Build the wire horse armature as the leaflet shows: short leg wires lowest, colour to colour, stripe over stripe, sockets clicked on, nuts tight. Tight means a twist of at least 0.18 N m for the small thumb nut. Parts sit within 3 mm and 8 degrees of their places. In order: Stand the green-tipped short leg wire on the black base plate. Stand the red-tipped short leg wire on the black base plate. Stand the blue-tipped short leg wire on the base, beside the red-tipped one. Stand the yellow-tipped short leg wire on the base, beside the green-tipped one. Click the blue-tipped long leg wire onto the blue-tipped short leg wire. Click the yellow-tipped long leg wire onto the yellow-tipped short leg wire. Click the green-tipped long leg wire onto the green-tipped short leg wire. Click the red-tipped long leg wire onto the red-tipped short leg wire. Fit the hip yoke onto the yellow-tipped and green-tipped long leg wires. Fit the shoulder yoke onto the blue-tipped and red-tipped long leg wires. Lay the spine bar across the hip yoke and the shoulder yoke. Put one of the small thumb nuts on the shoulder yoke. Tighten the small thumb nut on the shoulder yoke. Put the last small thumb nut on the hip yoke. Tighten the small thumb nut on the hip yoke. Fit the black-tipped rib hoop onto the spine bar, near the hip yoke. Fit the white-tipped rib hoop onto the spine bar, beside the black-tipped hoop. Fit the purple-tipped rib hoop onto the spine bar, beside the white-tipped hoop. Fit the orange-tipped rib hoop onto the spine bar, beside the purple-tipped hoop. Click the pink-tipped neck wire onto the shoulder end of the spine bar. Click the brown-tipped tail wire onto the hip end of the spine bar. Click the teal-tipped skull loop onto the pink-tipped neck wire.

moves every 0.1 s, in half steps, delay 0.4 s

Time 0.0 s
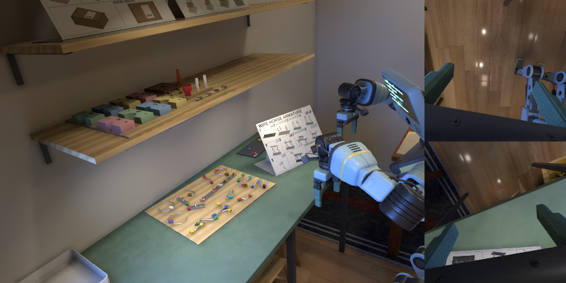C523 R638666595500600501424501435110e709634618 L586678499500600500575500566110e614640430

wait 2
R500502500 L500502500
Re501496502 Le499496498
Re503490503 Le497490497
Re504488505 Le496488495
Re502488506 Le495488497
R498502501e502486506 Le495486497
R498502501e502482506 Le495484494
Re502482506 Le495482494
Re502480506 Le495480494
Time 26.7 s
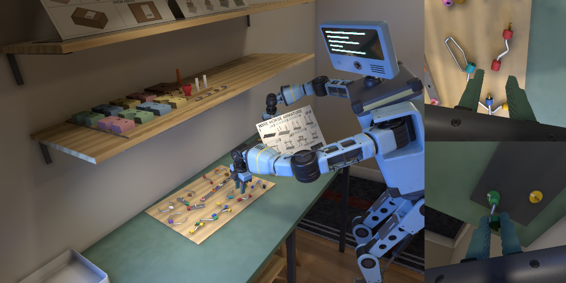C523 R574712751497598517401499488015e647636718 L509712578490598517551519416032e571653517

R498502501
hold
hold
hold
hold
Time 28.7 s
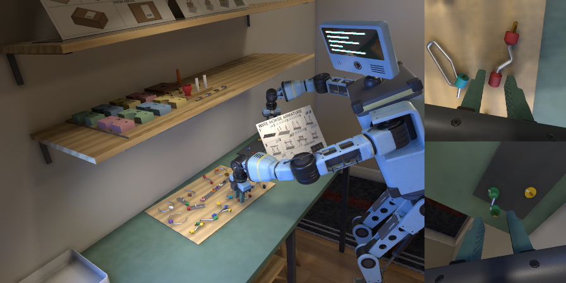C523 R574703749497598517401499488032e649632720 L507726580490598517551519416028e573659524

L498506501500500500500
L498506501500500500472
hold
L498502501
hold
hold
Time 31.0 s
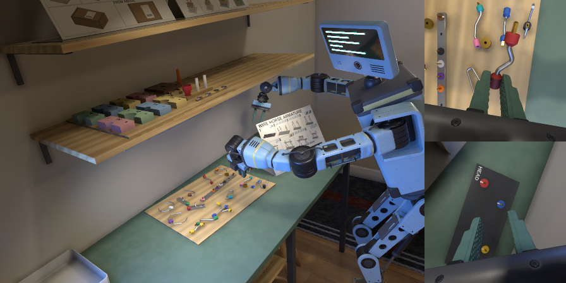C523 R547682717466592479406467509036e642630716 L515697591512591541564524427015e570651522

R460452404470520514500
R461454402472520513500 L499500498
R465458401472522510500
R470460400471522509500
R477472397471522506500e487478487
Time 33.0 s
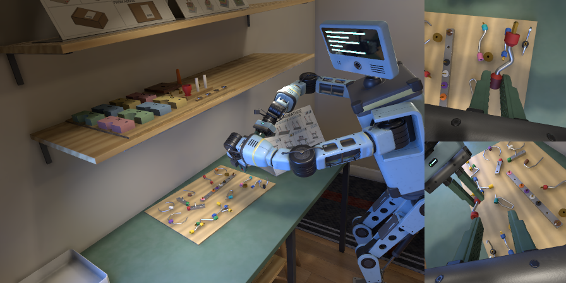C523 R532673613436562455449510586036e620623693 L517692593516587547567525430015e570650523

R500500500
hold
B500500501
B498499509
B496496525
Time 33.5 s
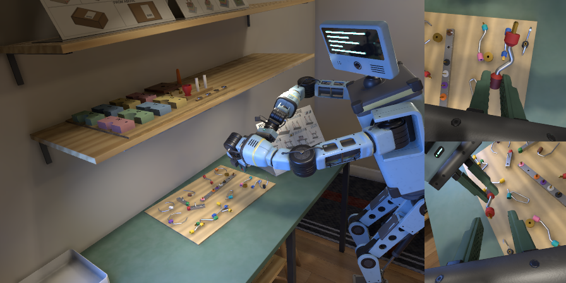C523 R534678606438561451451518585036e617627690 L517692593516587547567525430015e570650523

B494494542
B492492556
B490491564
B489490567
B490491563
B492492554
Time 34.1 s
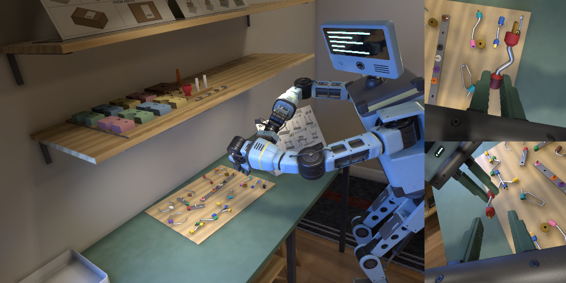C523 R534678594443561446443518580036e612627686 L518692580512587548573525437015e576650516

B494494541
B496496525
hold
hold
hold
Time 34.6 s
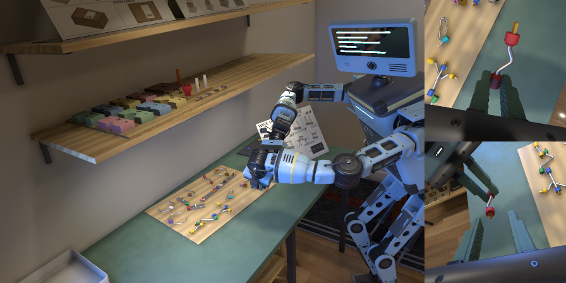C523 R542678563456561434427518566036e596627670 L529691546501587550586525455015e600650497

hold
hold
hold
hold
R500512487500498500500
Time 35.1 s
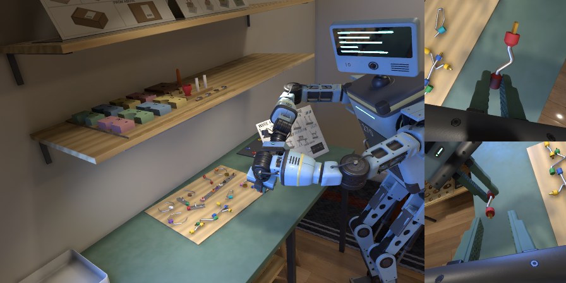C523 R543678560458561433425518564036e593627667 L531692542500587550587525457015e605650494

R498522473501496502500
R494530464501496502500
R489530465
R488524473
R489514480
R492508491
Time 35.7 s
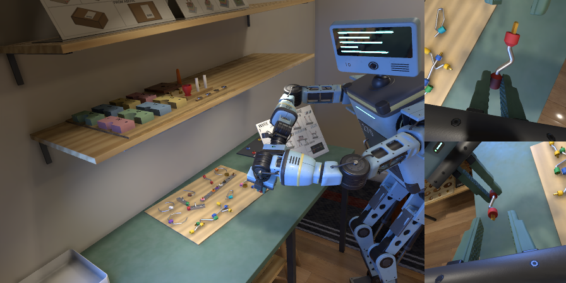C523 R543680557459561433424518563036e593629665 L531692542500587550587525457015e605650494

hold
hold
hold
R500500500500500500464
hold
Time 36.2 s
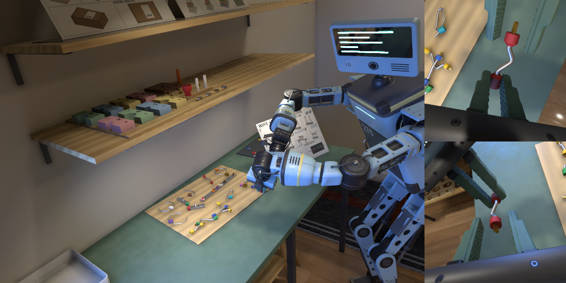C523 R540686550459561432423517562036e591633657 L531692542500587550587525457015e605650494

hold
hold
hold
hold
hold
hold
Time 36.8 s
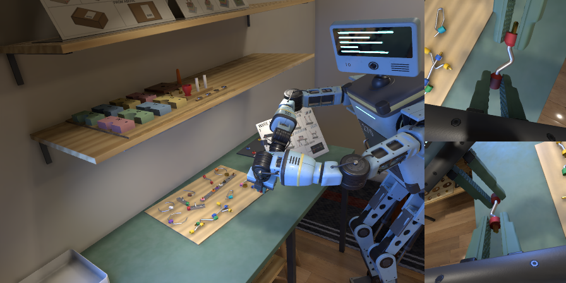C523 R540686550459561432423517562015e591633657 L531692542500587550587525457015e605650494

L500500500500500500517
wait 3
L501488494
L500468482
R496496511500502497500 L514448483498502501500
R486490530499510493500 L540434498497504503500
R472482551498518488500e504482530 L565432519497506503500
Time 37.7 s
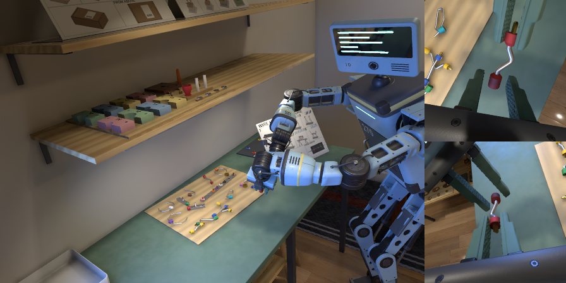C523 R540686550459561432423517562015e591633657 L531692542500587550587525457032e605650494

R463476569496526483500e506478539 L576438533495508504500
R458476581495530481500e508482545 L581446542495510504500
R458480581495530478500e509484539 L581448545495510504500
R461486581497530477500 L582448546497510503500
R464492579497530477500 L584450545497510503500
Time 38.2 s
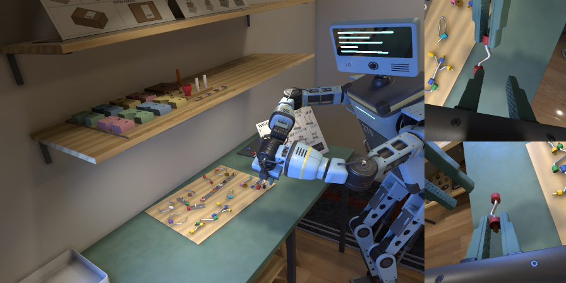C523 R537684556458563435429521567015e592631661 L538678541499588548585526455032e608646486

R468500578498530478500 L582450543495510504500e501476492
R468506578499530477500 L581448545495510504500e496470498
R471508578498528476500 L582448546494508502500
R473508577497528477500 L581450545494508502500
R474506581497530477500 L581448545495510504500
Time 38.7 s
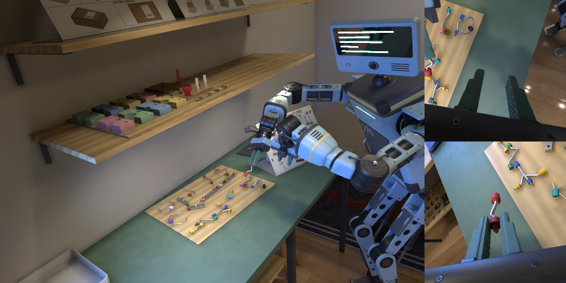C523 R526680578454570445456536582015e594627672 L560664553499590544580527447032e612643479

R476500584495528478500 L581450545495510504500
R479494587494528477500e512494527 L574452540497508503500
R481494591492530478500e512492527 L564460533497508503500
R481488593492530478500 L548470527
R484488594491528479500 L534478519498504501500
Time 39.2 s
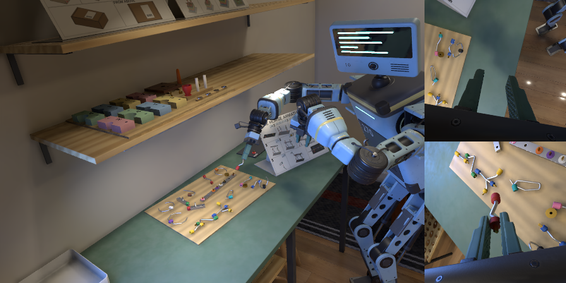C523 R519681597456578455485543589015e596628678 L579652564499592540575527440032e610635481

R485486595491528479500 L520486512
R485484598489530480500 L509494505
R486482597489530480500
R491486596491530479500
R498492592492530478500
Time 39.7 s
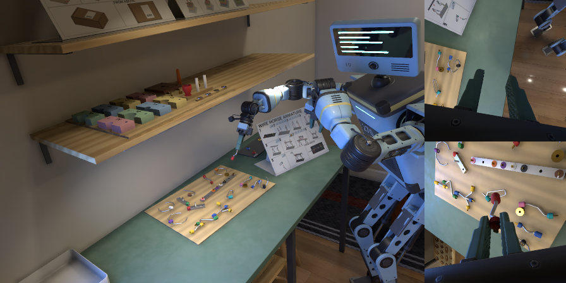C523 R513679623463584461522549584015e599627686 L597640574498593537570528434032e607628487

R504500593492530478500
R511508592495530478500
R518516588498530478500
R527522584499528477500
R535530580501528476500
